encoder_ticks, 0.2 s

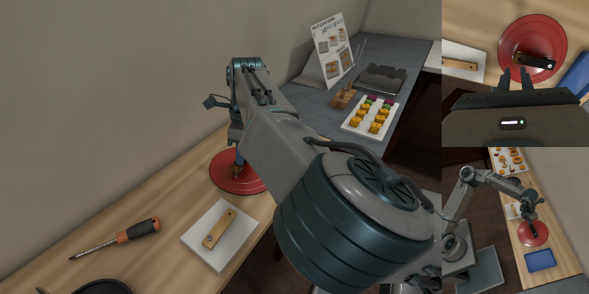R joints -48 67 -91 102 67 87 111, 560 -21 95, 0 1 -100, 28 -96 -1, 21. Torso joints 483. Base. Camera 340 392 507, 44 -64 -63, -83 -55 -2
1500,2805,1011,3204,2814,3037,3311,21,483,0,0,2048

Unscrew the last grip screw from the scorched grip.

1555,2837,989,3182,2842,3068,3588,21,482,0,0,2048
